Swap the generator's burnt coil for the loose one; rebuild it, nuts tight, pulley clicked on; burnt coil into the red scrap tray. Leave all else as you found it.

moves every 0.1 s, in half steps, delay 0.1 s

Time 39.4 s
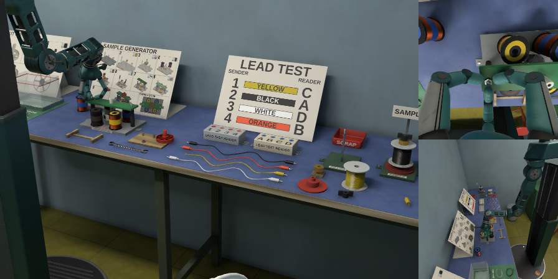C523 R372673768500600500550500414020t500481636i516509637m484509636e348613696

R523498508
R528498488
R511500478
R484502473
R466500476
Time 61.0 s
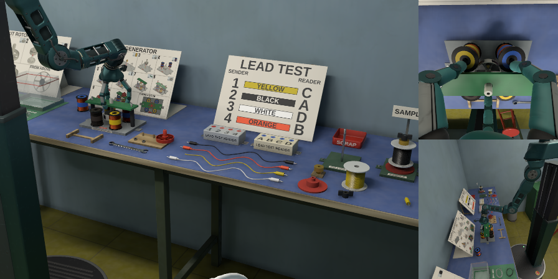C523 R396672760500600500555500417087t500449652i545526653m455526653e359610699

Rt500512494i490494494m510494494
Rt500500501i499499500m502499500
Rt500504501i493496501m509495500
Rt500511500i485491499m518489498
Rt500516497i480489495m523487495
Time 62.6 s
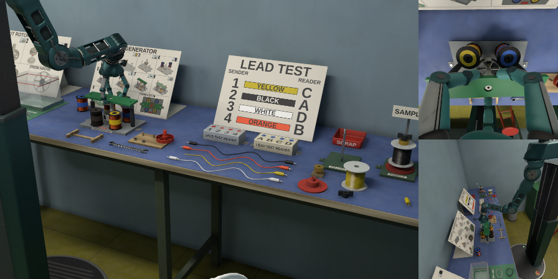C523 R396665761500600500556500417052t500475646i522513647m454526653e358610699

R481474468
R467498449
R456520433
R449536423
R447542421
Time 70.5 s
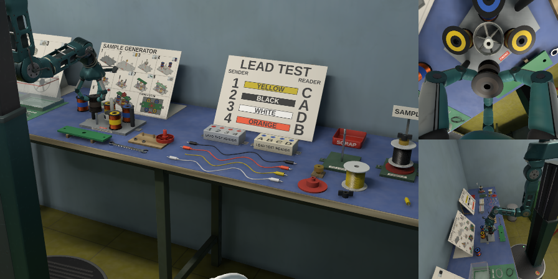C523 R378665753500600500481500402041t500470640i524514637m475514638e338615680

R432492525500482500500
R412512533500478500500i492494496m508494496
R402526536500476500500i492494496m508494496
R401530538500476500500i492494496m508494496
R401536538501476502500i493494496m508494496
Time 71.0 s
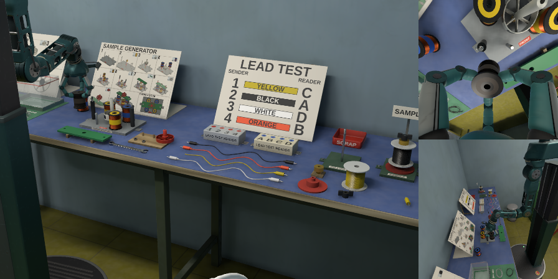C523 R356668761501600500499500400041t500470640i524514637m475514638e338615680

R407540538501476502500i493494497m508494497
R427548529501478502500i493494497m508494497
R448550521502484501500i493494497m508493497
R474548509502490501500t500514489i485490491m515489491
R491538505t500515488i485490492m515489491
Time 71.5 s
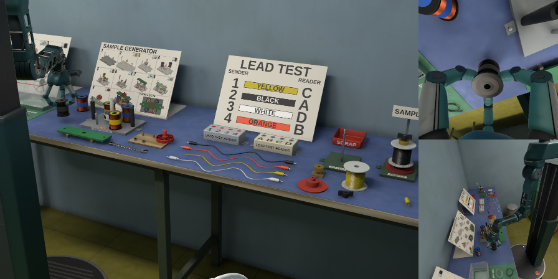C523 R339680768501600500516500401040t500471639i524514638m475514638e337615685

R500530500i486490492m515489491
R502522499t500514491i486490492m515489491
R502512499i486490492m515489491
Rt500513492i486490492m515489491
Ri486490492m515489491
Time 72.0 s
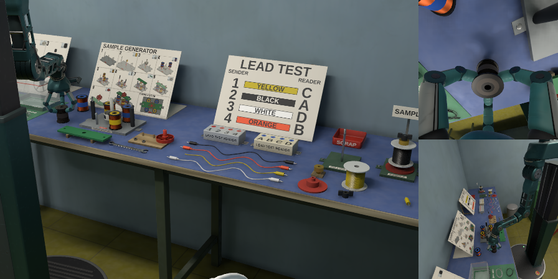C523 R339686768500600500516500401040t500471637i524514638m476514638e337615685

Ri486490492m515489491
Ri486489492m514489491
Ri486489492m514489491
R499500498i486489492m514489491
Ri486489492m514489491
Ri486489492m514489491
Ri486489492m514489491
Ri486489492m514489491
Ri486489492m514489491
R500500500t500507496i493494496m508494496
Rt500501500i499500500m501500500
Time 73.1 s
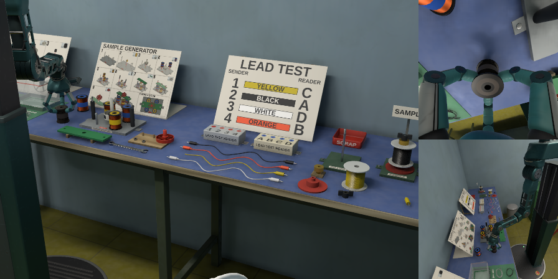C523 R339686768500600500516500401040t500471637i524514638m476514638e337615685

Rt500499500i501500500m499500500
Rt500499500i501501500m499501500
Rt500498499i501501500m499501500
Rt500498499i502501499m498501499
Rt500494505i508504505m492505505
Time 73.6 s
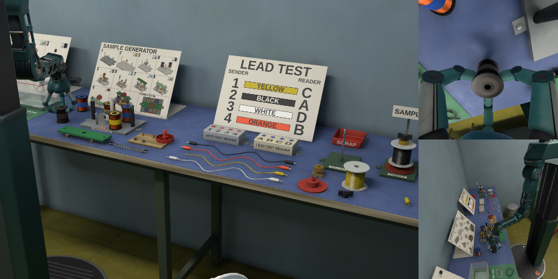C523 R339686768500600500516500401046t500467638i526515638m473515638e337615685

Rt500489509i508505507m492505507
Rt500495507m494503506
Rt500501502i502501503
Rt500502500m501500501
Rt500502498
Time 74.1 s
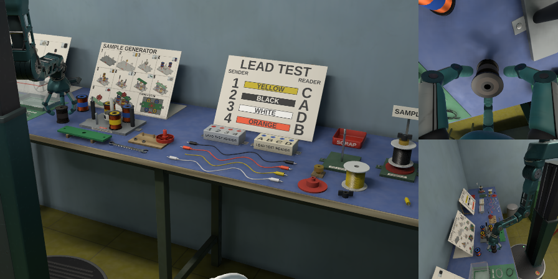C523 R339686768500600500516500401062t500462645i534520645m466520645e337615685

hold
Rt500499500
Rt500499501
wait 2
R500484500
R500468500
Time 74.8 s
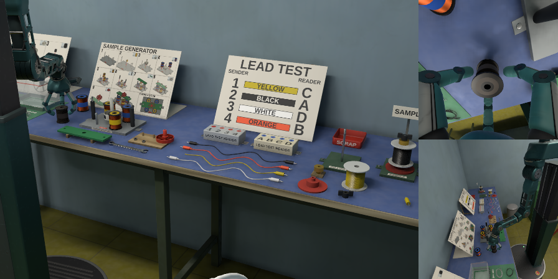C523 R339686767500600500516500401061t500461645i534520645m466519645e337615685

R500458500
R502456501
R507452517498502501500
R513452538
R523460566500502500500
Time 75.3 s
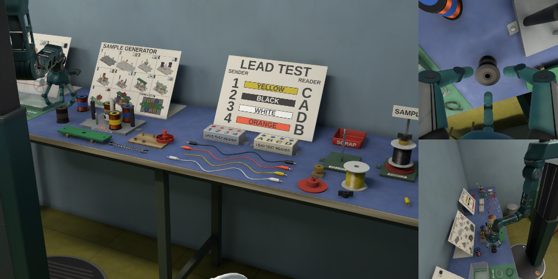C523 R340674770500600500515500401061t500461645i534520645m466519645e338615688

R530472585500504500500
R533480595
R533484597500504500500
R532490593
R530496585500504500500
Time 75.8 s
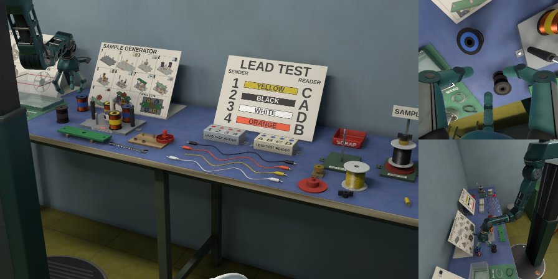C523 R348668792500600500512500401061t500461645i534520645m466519645e342608711

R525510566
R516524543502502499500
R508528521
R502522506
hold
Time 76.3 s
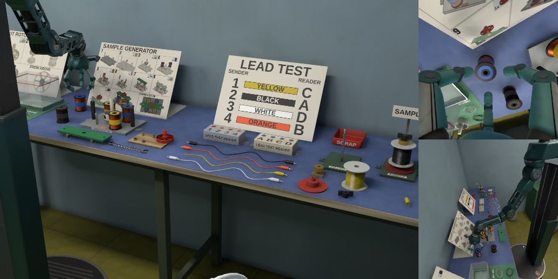C523 R353672804500600500511500401061t500461645i534520645m466519645e344602723

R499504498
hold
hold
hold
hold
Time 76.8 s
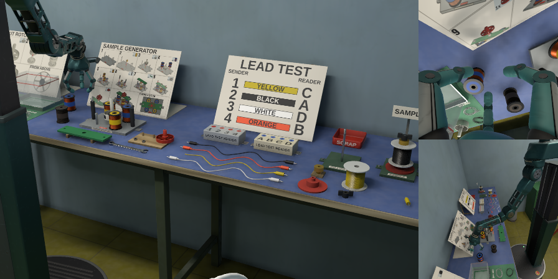C523 R353673804500600500511500401061t500461645i534520645m466519645e344602723

hold
R477500500500496500500
R455500502500492500500
R441500504500488500500
R443498505500488500500
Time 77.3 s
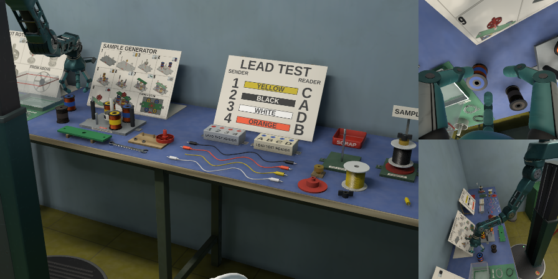C523 R345673805500600500516500401061t500461645i534520645m466519645e341602723

R454498505500490500500
R468500503500494500500
R484500500
R494500500
hold
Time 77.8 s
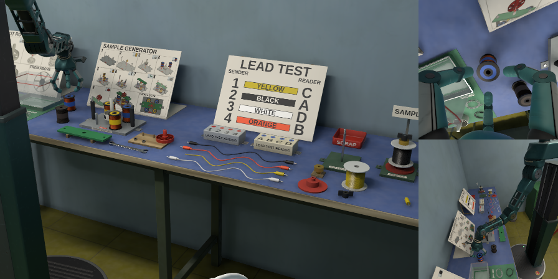C523 R338673805500600500520500402061t500461645i534520645m466519645e339602723

hold
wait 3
R500516500
R500532500
R500542500
R500540500
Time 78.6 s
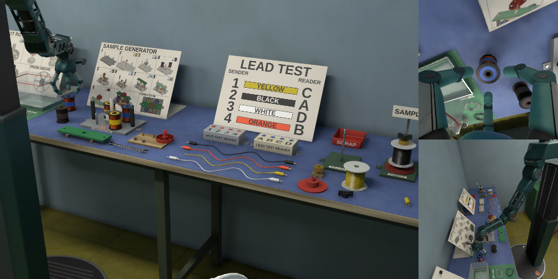C523 R338678805500600500520500402061t500461645i534520645m466519645e339601725

R501534502
R500526500
R500514500
hold
hold
